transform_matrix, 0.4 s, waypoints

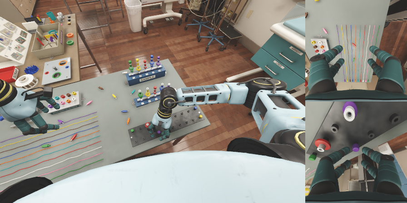R 248 -61 40, -38 22 -90, -52 -85 1, 26, tips 19 -21 131, 19 21 131, -19 20 131, -19 -21 131. L 314 304 253, 0 -1 -100, -98 -19 0, 61, tips 18 38 131, 19 -39 131, -19 -38 131, -19 38 131. Base. Head -10 60. Camera 118 -10 608, 49 -9 -87, -17 -99 0
right matrix: 0.766 -0.521 -0.377 0.248 -0.471 -0.853 0.224 -0.061 -0.438 0.006 -0.899 0.040; gripper: 0.026; thumb: 0.019 -0.021 0.131; index: 0.019 0.021 0.131; middle: -0.019 0.020 0.131; ring: -0.019 -0.021 0.131
left matrix: 0.185 -0.983 0.000 0.314 -0.983 -0.185 -0.005 0.304 0.005 0.001 -1.000 0.253; gripper: 0.061; thumb: 0.018 0.038 0.131; index: 0.019 -0.039 0.131; middle: -0.019 -0.038 0.131; ring: -0.019 0.038 0.131
base: 0.000 0.000 0.000
head: -0.173 1.050

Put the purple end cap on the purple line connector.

right matrix: 0.760 -0.528 -0.380 0.249 -0.478 -0.849 0.222 -0.061 -0.440 0.013 -0.898 0.038; gripper: 0.011; thumb: 0.019 -0.013 0.131; index: 0.019 0.013 0.131; middle: -0.019 0.014 0.131; ring: -0.019 -0.015 0.131
left matrix: 0.177 -0.984 0.003 0.314 -0.984 -0.177 0.004 0.304 -0.003 -0.003 -1.000 0.253; index: 0.019 -0.038 0.131; middle: -0.019 -0.039 0.131; ring: -0.019 0.039 0.131
